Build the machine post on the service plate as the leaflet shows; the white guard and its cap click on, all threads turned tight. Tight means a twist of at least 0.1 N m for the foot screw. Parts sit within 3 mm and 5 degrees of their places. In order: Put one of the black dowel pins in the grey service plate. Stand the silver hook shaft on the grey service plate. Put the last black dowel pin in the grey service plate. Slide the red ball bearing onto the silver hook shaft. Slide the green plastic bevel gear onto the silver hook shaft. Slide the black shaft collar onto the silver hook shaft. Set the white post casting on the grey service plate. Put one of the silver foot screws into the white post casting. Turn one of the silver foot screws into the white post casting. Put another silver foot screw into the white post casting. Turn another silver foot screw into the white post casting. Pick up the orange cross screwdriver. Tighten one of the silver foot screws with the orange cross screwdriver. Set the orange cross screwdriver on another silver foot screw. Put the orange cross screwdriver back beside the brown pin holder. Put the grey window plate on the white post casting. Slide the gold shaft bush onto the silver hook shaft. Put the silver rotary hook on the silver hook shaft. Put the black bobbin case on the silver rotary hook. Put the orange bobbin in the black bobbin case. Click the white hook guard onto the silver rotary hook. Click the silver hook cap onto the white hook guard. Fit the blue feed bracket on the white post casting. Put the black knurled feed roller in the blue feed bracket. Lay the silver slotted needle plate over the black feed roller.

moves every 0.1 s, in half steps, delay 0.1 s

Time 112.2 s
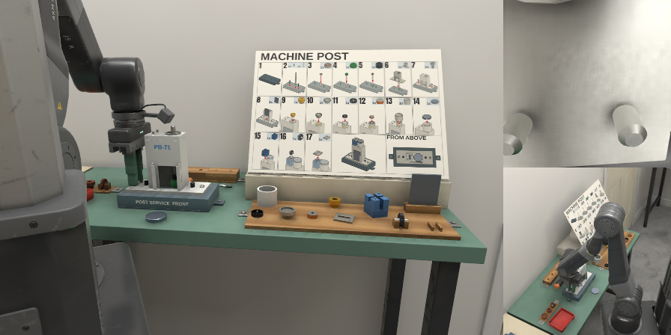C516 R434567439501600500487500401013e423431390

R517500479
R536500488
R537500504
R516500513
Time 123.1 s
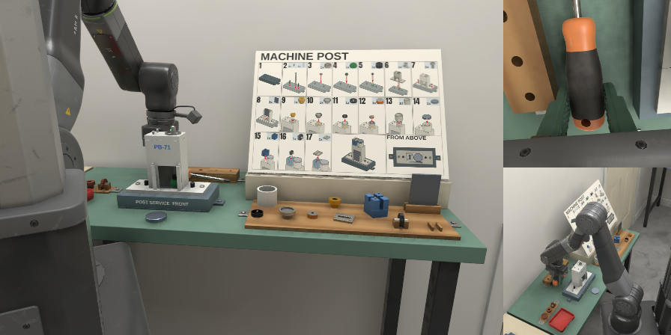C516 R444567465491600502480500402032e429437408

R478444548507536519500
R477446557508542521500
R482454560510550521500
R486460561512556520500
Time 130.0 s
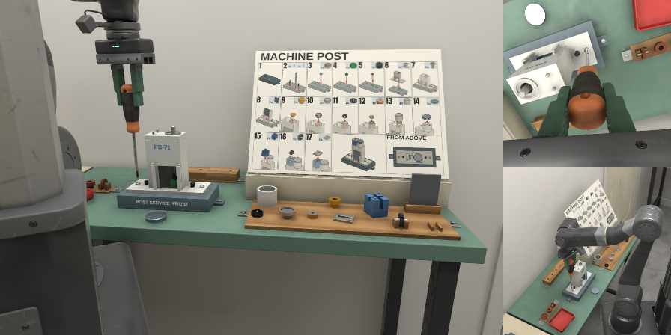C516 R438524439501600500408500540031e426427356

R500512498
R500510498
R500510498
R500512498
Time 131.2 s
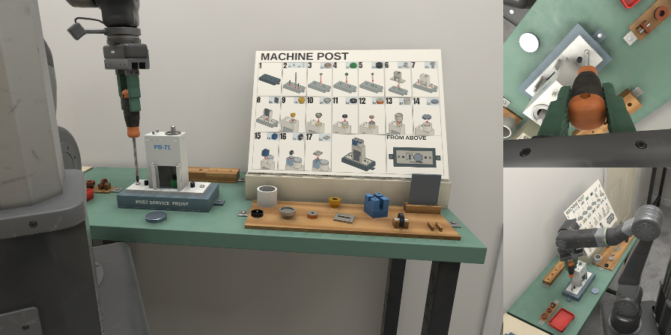C516 R438526439501600500441501581031e426427356

R498504498500568502500
R500504498500568502500
R500504498500568502500
R498504498498568502500
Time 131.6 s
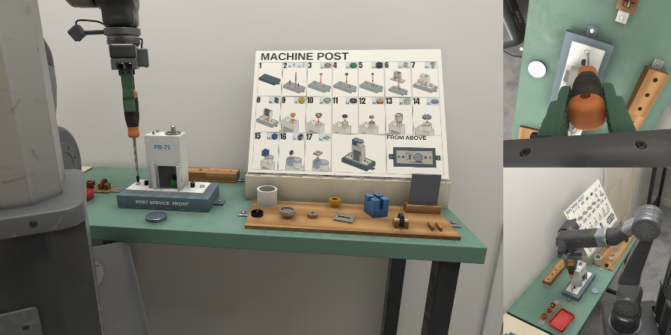C516 R438526439501600500487501599031e426427356

R498504498498568502500
R498502500500568500500
R498502498502568500500
R498502498502568502500
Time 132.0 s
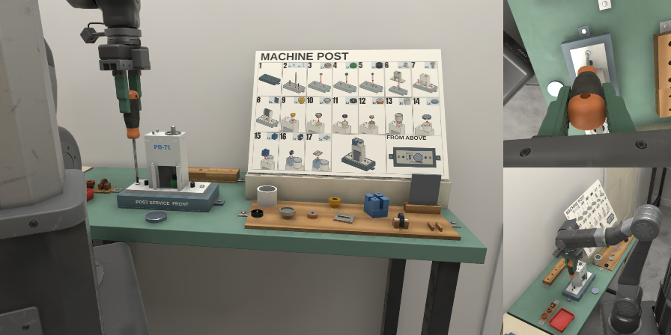C516 R438526438500600499536501593031e426427357

R500502500500568502500
R498502500500564502500
R498500500500546500500
R498500500502524500500
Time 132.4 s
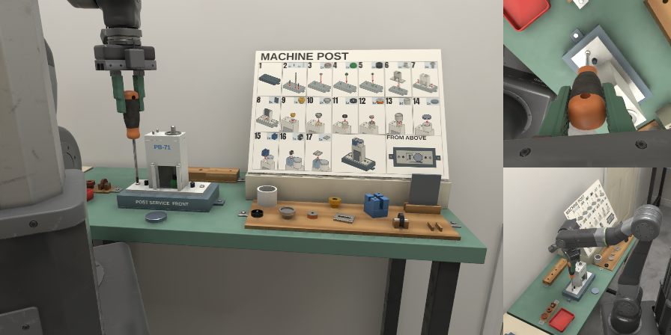C516 R438526438500600499572501569031e426427357

R498502500500510502500
hold
hold
R498498500502492500500
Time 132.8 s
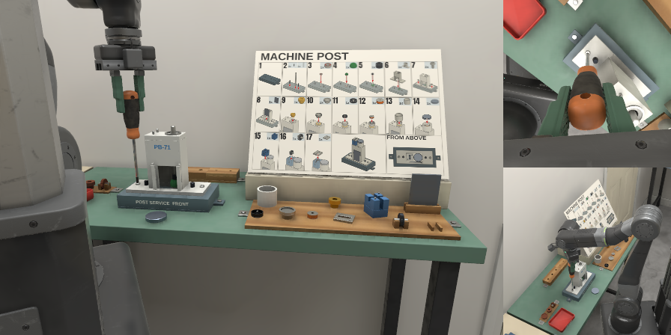C516 R438526438500600499576501565031e426427357

R498494500502484500500
R498486500500478502500
R500482500500474502500
R500486500500452500500
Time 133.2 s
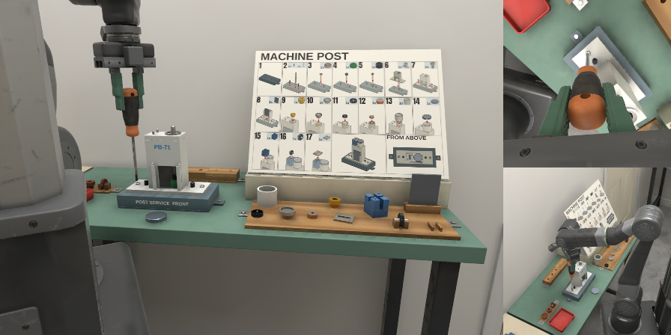C516 R438524438499600499565501576031e426427355

R500492500500430498500
R500494502500414500500
R500496502500408500500
R500496500500406500500
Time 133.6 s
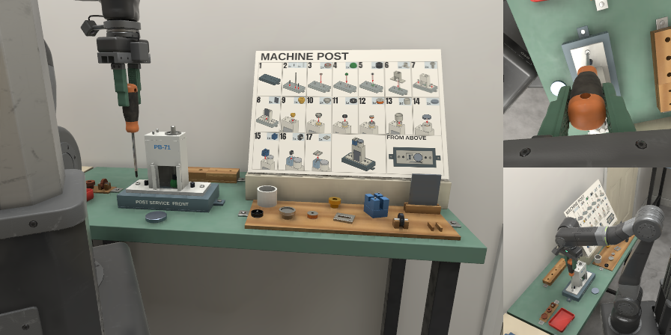C516 R438523439500600499512501599031e426427355

R498498500500406500500
R498496500500406500500
R498496500500404500500
R498496500500404500500
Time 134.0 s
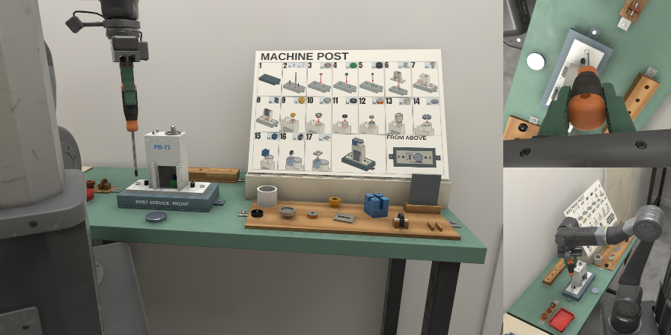C516 R438522439500600499445501584031e426427355

R500498500500406500500
R500498498500406500500
R498496498500404500500
R498496500500404500500
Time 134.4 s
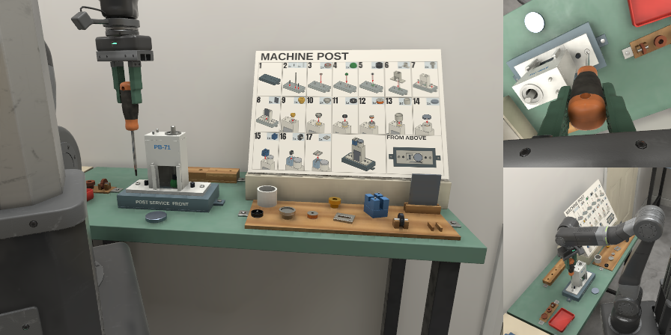C516 R438522439500600500404500528031e426428354

R498498500500406500500
R498498498500406500500
R498496498502404500500
R498496498502404500500
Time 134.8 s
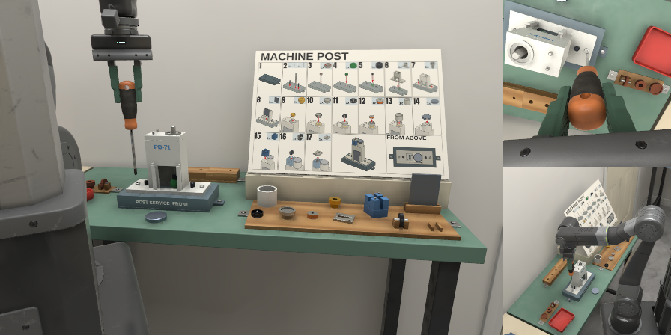C516 R437521439500600501409500460031e426428353

R496498499500406500500
R496498499500406500500
R498498498500404500500
R498498498500404500500
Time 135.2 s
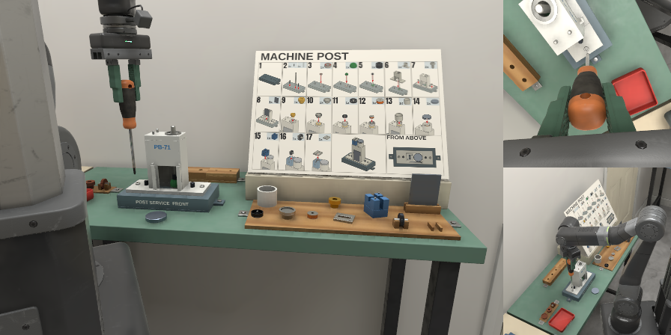C516 R437521438500600501456501410031e426428353

R496498499500406500500
R496498499500414500500
R497498496502424500500
R498498498502440500500
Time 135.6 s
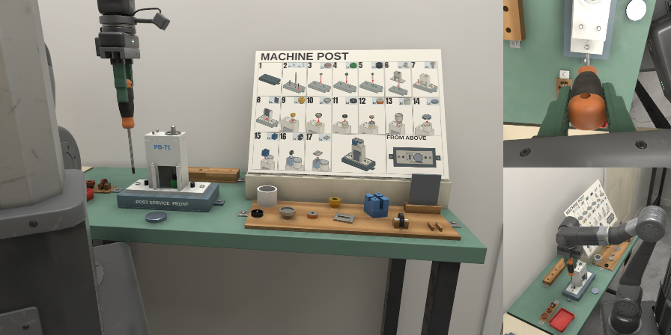C516 R436521438499600501518501402031e426428352

R498498498500460500500
R498498500500480500500
hold
R500500500500498500500
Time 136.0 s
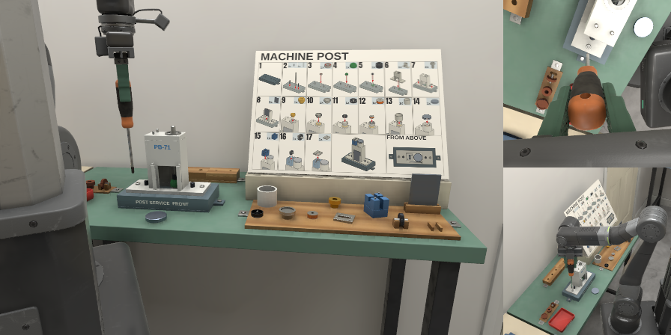C516 R436520438499600501536501407031e426428352

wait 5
R500500500
hold
hold
R502504500500512500500
R504508501500524500500
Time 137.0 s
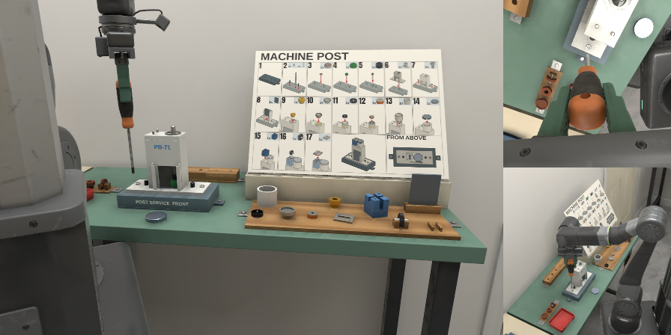C516 R436521438499600501536501407031e426428352

R506512501500532500500
R506512501500536498500
R504512501500530498500
R502512500500520500500
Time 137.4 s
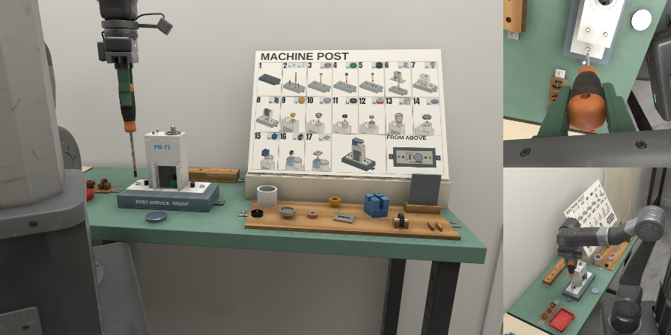C516 R437523438500600501513501401031e426428354

R500512500
R500512500
R500510500500500500500
R500508500
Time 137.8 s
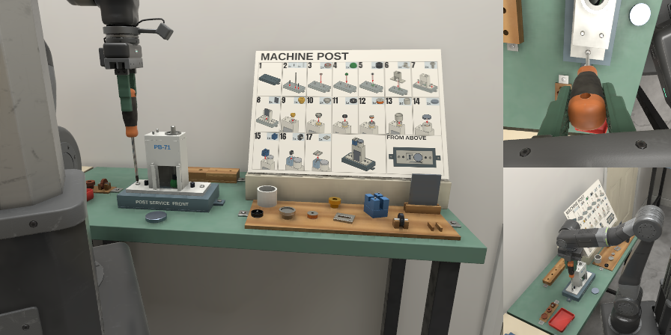C516 R438526438499600501507501400031e426427355

hold
R498502500
hold
hold
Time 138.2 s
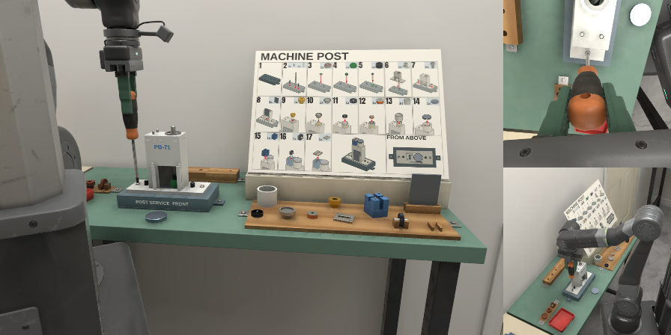C516 R438527438500600501507501400031e426427356

R500504500500518500500
R500506500500538502500
R500506500500554502500
R498506500500562500500
